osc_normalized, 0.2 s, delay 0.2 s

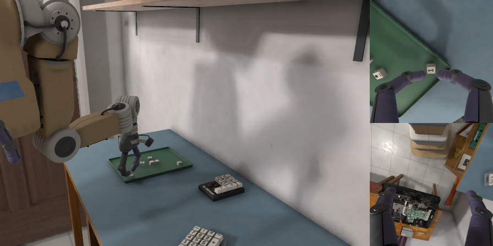R 283 26 336, 0 0 -100, 0 100 0, 126, tips 0 -74 146, 0 74 147. L -75 525 21, 0 0 -100, 46 -89 0, 18, tips 0 17 130, 0 -17 131. Base. Camera 740 -11 514, -68 66 -31, 70 72 0

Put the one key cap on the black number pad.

[0.000, 0.000, 0.000, 0.000, 0.000, 0.000, -1.00, 0.000, 0.000, 0.000, 0.000, 0.000, 0.000, -0.001, 0.000, -0.004, 0.000, 0.000, 0.000, 0.88, 0.000, -0.041, 0.001, 0.000, 0.029, -0.001, 0.000, 0.000, 0.000]
